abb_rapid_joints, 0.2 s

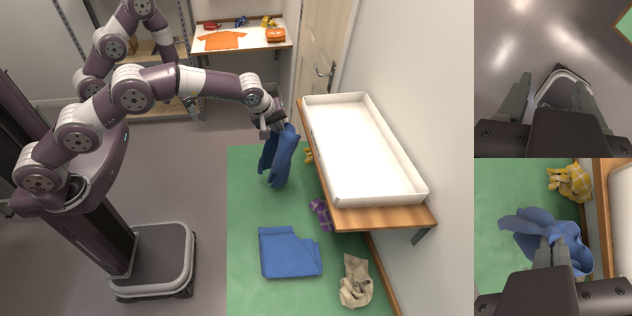R joints -12 57 -4 58 15 41 -88, 690 -9 1095, 43 27 -86, 90 -4 43, 7. L joints 29 45 -5 133 -50 -1 44, 352 349 915, 11 5 -99, 40 -92 0, 59. Torso joints 770. Base. Camera 556 -645 1653, -1 68 -73, 100 -6 -7
T_ROB_R: MoveAbsJ [-12.4,56.6,-4.4,58.4,15.5,41.4,-87.9], vmax, fine, tool0;
T_ROB_R: g_MoveTo 6.6;
T_ROB_L: MoveAbsJ [29.1,45.1,-4.5,133.2,-49.7,-0.8,43.9], vmax, fine, tool0;
T_ROB_L: g_MoveTo 59.1;
Set_torso [770.2];
Set_base [0.0,0.0,0.0];

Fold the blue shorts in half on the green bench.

T_ROB_R: MoveAbsJ [-12.4,57.1,-4.6,57.7,15.4,41.7,-87.9], vmax, fine, tool0;
T_ROB_R: g_MoveTo 4.3;
T_ROB_L: MoveAbsJ [29.1,45.2,-4.5,133.2,-49.7,-0.7,44.0], vmax, fine, tool0;
Set_base [-0.7,0.1,0.0];
